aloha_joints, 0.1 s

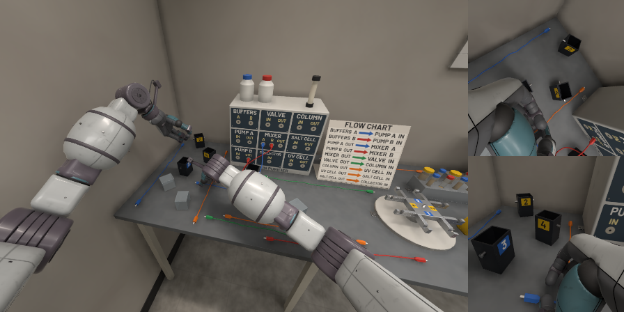R joints 73 15 -54 88 17 -71 84, 851 99 828, 14 45 -88, 93 -36 -4, 7, tips 24 39 133, 27 77 135, 8 55 93. L joints 86 29 -32 78 69 -92 97, 890 135 1056, -6 -88 -47, -50 -38 78, 7, tips 24 -39 134, 26 -78 135, 8 -55 92. Torso joints 441. Base. Camera 222 -6 1413, 81 -6 -58, -7 -100 0
[1.497, 0.508, -0.559, 1.364, 1.204, -1.614, 1.685, 0.06, 0.024, -0.039, 0.134, 0.026, -0.078, 0.135, 0.008, -0.055, 0.092, 1.267, 0.257, -0.934, 1.534, 0.294, -1.248, 1.473, 0.05, 0.024, 0.039, 0.133, 0.027, 0.077, 0.135, 0.008, 0.055, 0.093, 0.441, 0.000, 0.000, 0.000]

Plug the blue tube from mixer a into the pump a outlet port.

[1.496, 0.508, -0.559, 1.365, 1.204, -1.614, 1.686, 0.06, 0.024, -0.038, 0.133, 0.026, -0.078, 0.135, 0.009, -0.054, 0.092, 1.257, 0.259, -0.937, 1.529, 0.282, -1.231, 1.477, 0.05, 0.024, 0.039, 0.133, 0.027, 0.077, 0.135, 0.008, 0.055, 0.093, 0.441, 0.000, 0.000, 0.000]
